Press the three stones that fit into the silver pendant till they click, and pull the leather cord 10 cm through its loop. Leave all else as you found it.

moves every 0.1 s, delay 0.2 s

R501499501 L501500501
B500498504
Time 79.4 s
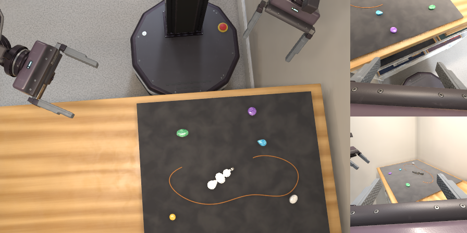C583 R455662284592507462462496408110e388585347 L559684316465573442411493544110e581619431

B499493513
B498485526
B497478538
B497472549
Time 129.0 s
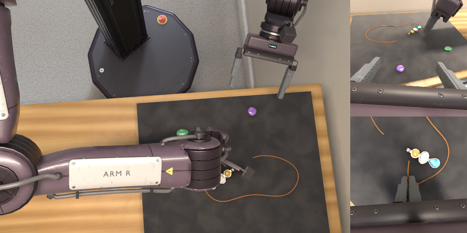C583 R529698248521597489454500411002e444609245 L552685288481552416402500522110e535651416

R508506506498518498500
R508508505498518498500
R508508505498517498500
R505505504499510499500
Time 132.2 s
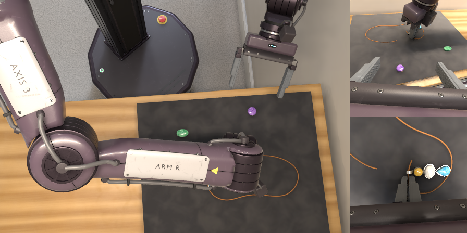C583 R539706244510599487423500437002e461615251 L552685289481552416402500522110e535651416

hold
R499499501500500500505
hold
R499496501499500498500
R498490501496501497500
R498488501492501494495
R500492500488501491500
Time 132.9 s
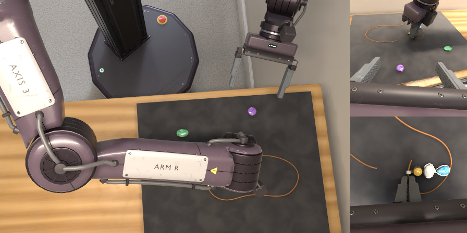C583 R539705244512598485422500437004e459614250 L552685288481552416402500522110e535651416

R499497499487502489500
R500498499486502489500
R500498499485501489500
R501498499485501489500
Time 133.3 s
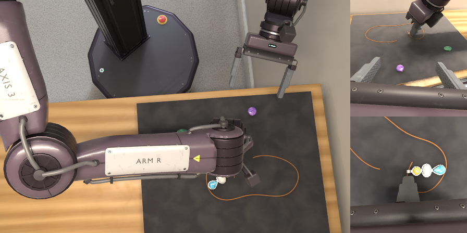C583 R539702244524592468421500439000e450615248 L552685289481551416402500522110e535651416

R501498499486502489500
R501498500486502488500
R500498500488501491500
R499498500
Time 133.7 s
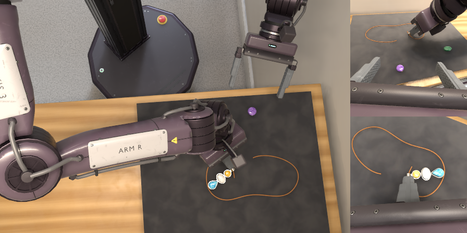C583 R539701243538577449419500441000e447614247 L552685288481552416402500522110e535651416

hold
hold
hold
hold
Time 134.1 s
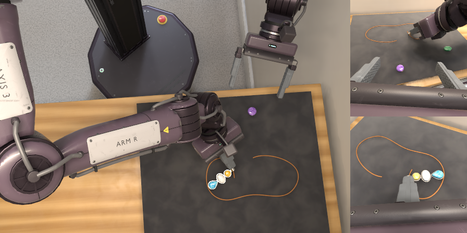C583 R539701243541571443419500441000e447612246 L552685288481552416402500522110e535651416

R502500496506502503514
R504501491511503508510
R504501489514504510500
R504501490515504509500
R503501490514504509500
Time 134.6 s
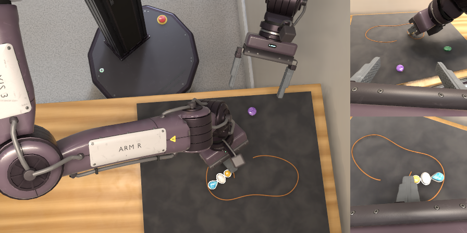C583 R541702240532581452417500444013e448617249 L552685288481552416402500522110e535651416

R503501491514504509500
R503503492513503507500
R502507494510503506500
R501508497
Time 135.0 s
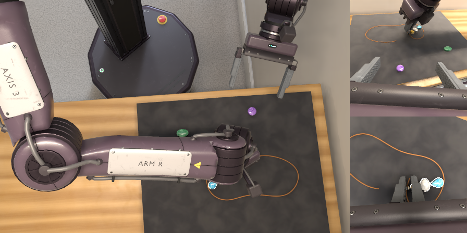C583 R543703235519593469414501449010e456618251 L552685288481552416402500522110e535651416

R500506500501500501500
R499504501
hold
hold
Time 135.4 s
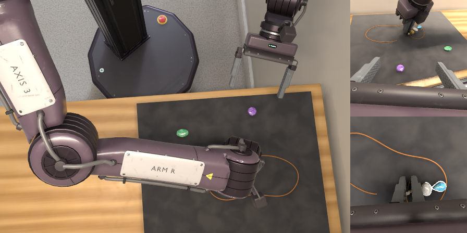C583 R543706235515595473413500450010e460619253 L552685289481552416402500522110e535651416

R499500500500500500496
hold
hold
hold
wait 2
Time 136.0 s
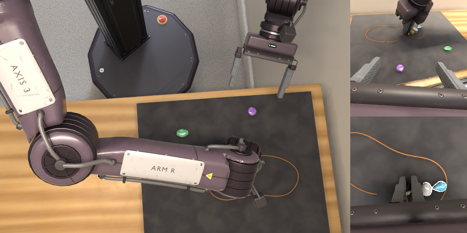C583 R544706235516595473413500450002e460619253 L552685289481552416402500522110e535651416

hold
hold
R502497493
R505494485
R508494480
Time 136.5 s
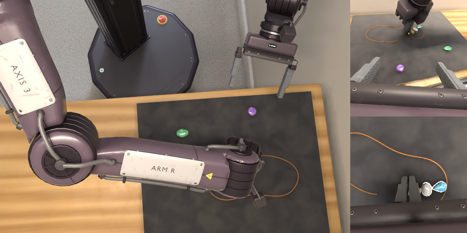C583 R544706233515595473413500450002e460618253 L552685289481551416402500522110e535651416

R509497476
R510499475
R510499475
R509499476
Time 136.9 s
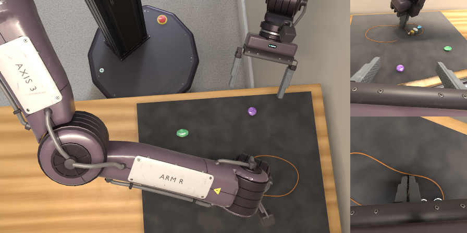C583 R548705223515595473413500450002e466616254 L552685288481552416402500522110e535651416

R508500479
R504500488
hold
hold
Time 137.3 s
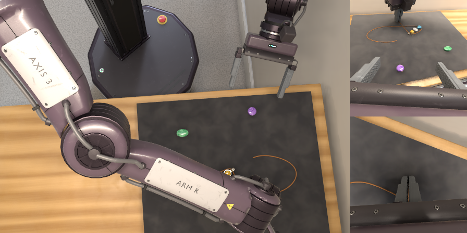C583 R552705214515595473413500450002e474614256 L552685288481552416402500522110e535651416

hold
hold
hold
R499499501500500500514
hold
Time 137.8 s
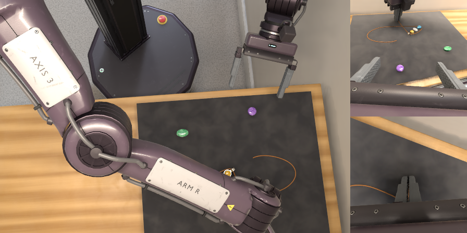C583 R552705214515595473413500450002e474614256 L552685289481552416402500522110e535651416

hold
hold
hold
hold
hold
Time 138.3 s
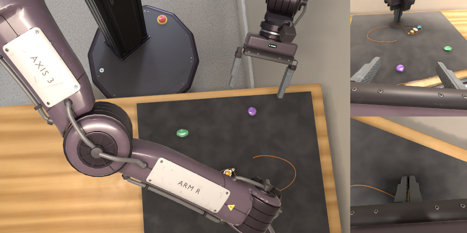C583 R552705214515595473413500450016e474614256 L552685289481552416402500522110e535651416

hold
R498492502499500499500
R497480503498499499500
R494474506496497497534
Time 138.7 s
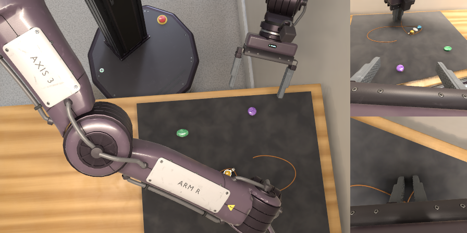C583 R552705214515595473413500450016e472613256 L552685289481552416402500522110e535651416

R490476511492494495500
R487480515489492493500
R487481517488492492500
R487483518489492491500
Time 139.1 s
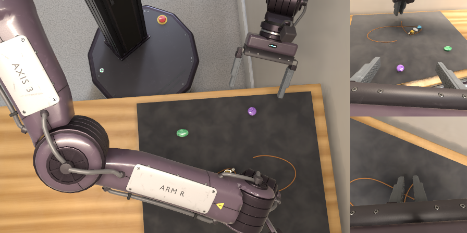C583 R549695217523591465417500445021e457612248 L552685288481551416402500522110e535651416

R488483518489491491500
R488482518489491491500
R488482518489491490500
R488483517490492490500
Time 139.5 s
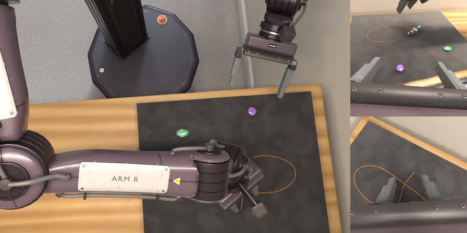C583 R544687225540580454425500434050e439609245 L552685288481552416402500522110e535651416

R488484515491492491500
R491488511493494493500
R495494506
hold
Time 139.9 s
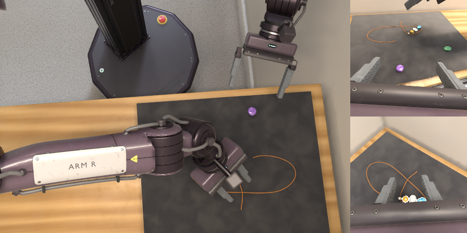C583 R538680232556566450433500426050e427605244 L552685288481552416402500522110e535651416

hold
hold
hold
hold
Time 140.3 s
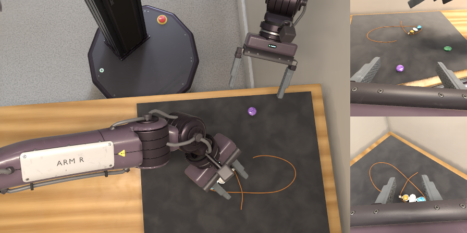C583 R538679232557564449434500425050e426605244 L552685288481552416402500522110e535651416

hold
R500499501
hold
hold
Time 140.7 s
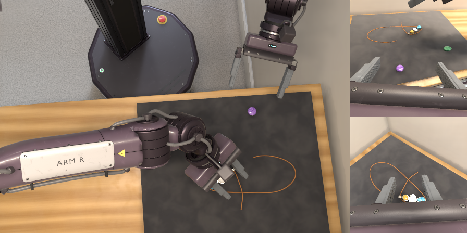C583 R538679233557564449434500425050e426605244 L552685288481552416402500522110e535651416

hold
hold
hold
hold
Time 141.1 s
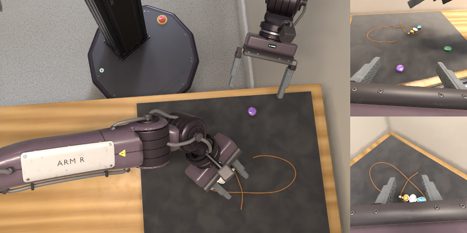C583 R538679233557564449434500425050e426605244 L552685288481552416402500522110e535651416

done
